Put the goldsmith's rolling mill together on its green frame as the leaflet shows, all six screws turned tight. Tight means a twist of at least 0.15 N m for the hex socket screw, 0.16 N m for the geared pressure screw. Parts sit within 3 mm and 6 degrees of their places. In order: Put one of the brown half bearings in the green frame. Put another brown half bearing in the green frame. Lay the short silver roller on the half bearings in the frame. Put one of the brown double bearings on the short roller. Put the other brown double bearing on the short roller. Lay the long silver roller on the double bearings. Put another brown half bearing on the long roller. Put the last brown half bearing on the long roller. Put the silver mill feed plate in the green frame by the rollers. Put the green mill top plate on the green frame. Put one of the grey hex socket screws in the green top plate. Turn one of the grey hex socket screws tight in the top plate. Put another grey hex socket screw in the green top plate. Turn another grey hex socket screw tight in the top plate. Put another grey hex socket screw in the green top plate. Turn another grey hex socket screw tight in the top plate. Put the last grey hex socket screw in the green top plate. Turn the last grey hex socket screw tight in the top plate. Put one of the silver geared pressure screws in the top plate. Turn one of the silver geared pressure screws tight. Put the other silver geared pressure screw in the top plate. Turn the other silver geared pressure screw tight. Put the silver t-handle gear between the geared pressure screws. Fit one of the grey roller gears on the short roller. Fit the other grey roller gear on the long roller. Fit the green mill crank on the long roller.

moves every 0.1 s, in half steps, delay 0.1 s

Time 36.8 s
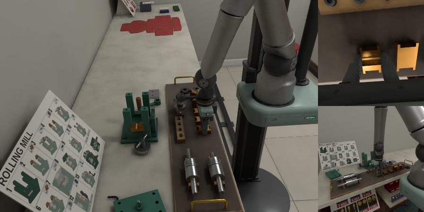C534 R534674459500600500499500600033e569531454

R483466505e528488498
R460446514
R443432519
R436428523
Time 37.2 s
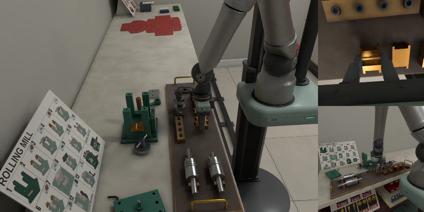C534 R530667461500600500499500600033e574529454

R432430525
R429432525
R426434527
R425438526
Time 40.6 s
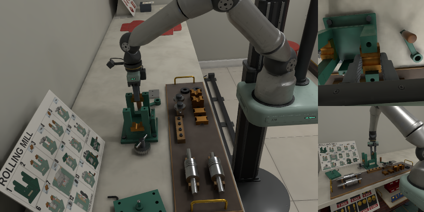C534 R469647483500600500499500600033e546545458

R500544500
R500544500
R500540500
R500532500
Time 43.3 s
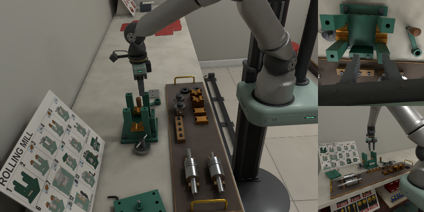C534 R475635476499600500486500599040e557537457

R558500430500462500500
R560508430500462497500
R559514429500462497500
R558520430500462500507
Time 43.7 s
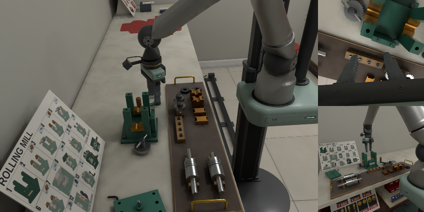C534 R489634458499600500455500589046e568530456

R559526431500462500500
R556528434500462500507
R555532433500462500500
R555534433500462500500
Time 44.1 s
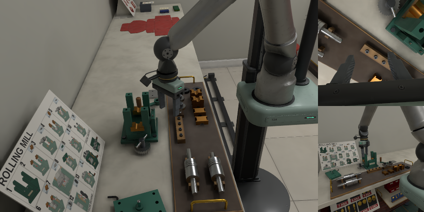C534 R500638445499600500434500575060e575528455

R553536434499462499500
R553536434499462499500
R555536436500464500500
R555536436500464500500
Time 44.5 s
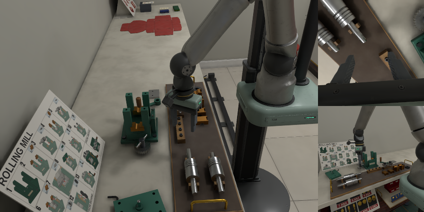C534 R514647428500600499413500549060e578528452

R555536436500462500500
R555536433500462500500
R556532431500462500500
R555528436500464500500
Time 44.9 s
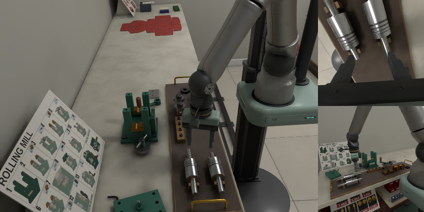C534 R526655414500600500403500522060e579530446

R543520450500472500500
R530512465499480499500
R516506482499490499500
hold
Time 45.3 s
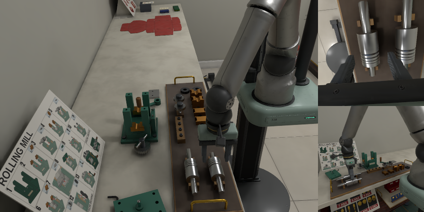C534 R536659402500600500400500500060e581532441

hold
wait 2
R499514499500498500500
R499528499
R499542499
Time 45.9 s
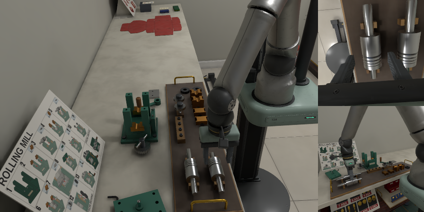C534 R536661402500600500400500499060e580533440

R500550500
R500540500
R501524501
R501510501
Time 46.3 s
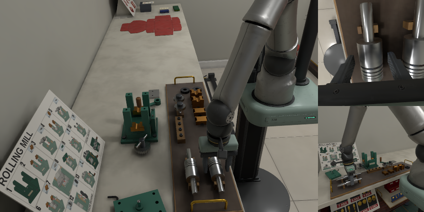C534 R536670402500600500400500498060e576537435

hold
hold
R500500500500500500460
R500500500500500500460
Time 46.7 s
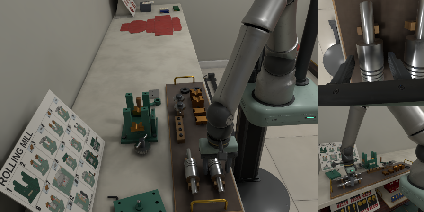C534 R536671402500600500400500498060e575538434

R500500500500500500460
R500500500500500500490
R500498500500500500490
R500490500500500500490
R499478501
R491454508
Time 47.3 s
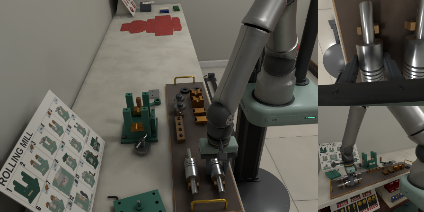C534 R536671402500600500400500498043e576538434

R483436517e525470534
R466420533
R451416545
R440420559
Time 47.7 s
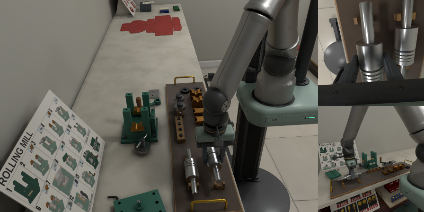C534 R532660406500600500400500498043e579532441

R437430561
R434436564
R431442567
R430448571
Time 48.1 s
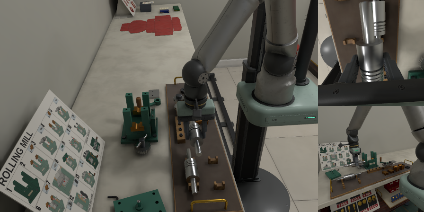C534 R519645419500600500400500498043e579528452

R427454571500502500500
R425460573
R424466574
R423472575
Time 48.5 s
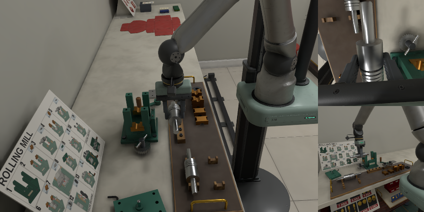C534 R503635435501600500400501499043e575527458

R423478575
R423484578
R423492578
R425506575
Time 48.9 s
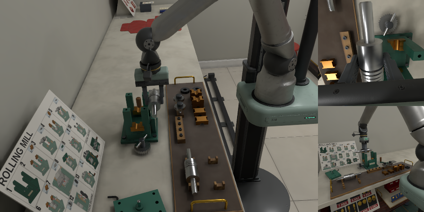C534 R486631452501600500400501499043e565531461

R430518568
R448524550
R470524532
R488512514
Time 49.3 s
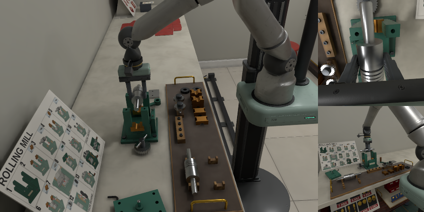C534 R472635465501600500400501499043e552538464

R497498503
hold
hold
R500508500
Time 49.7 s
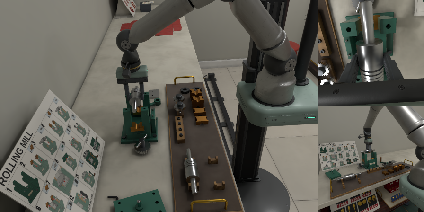C534 R469638468500600500400500499043e550540464

R500522500
R501536499
R501542499
R500534500
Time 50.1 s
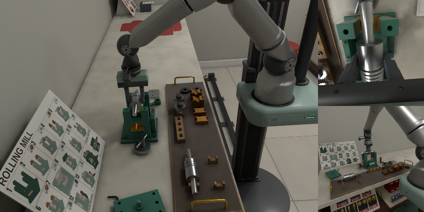C534 R469644468500600500400500499043e548541464

R501518501
R501510501499500501500
R500512500
R500524500
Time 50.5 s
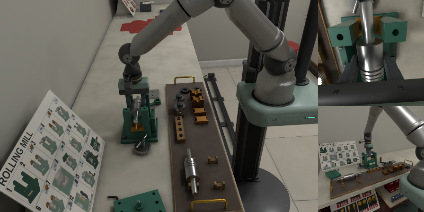C534 R469650468500600500400500499043e546544463

R501532499
R500532500
R501522501
R501512501
